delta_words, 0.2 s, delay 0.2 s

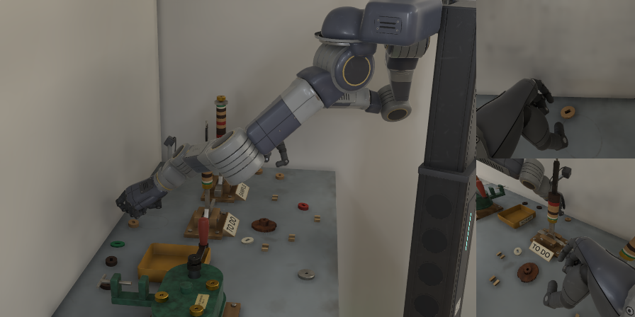R 92 648 1696, 8 86 -50, -99 0 -16, 24, tips 16 20 106, 16 74 108, 7 43 74, -10 40 66, -21 39 60. L -255 726 1583, -12 87 48, 96 -1 26, 24, tips 16 -19 106, 17 -74 108, 7 -43 74, -10 -40 66, -21 -39 59. Base. Camera 782, 0 34 94, 100 -1 0

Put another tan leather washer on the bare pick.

R right 0t500500500i500500500m500500500r500500499l500500500 L left 17 down 27 away 11 ccw 2 open 1t499501501i499499500m500500500r500500500l500500500 B500500500
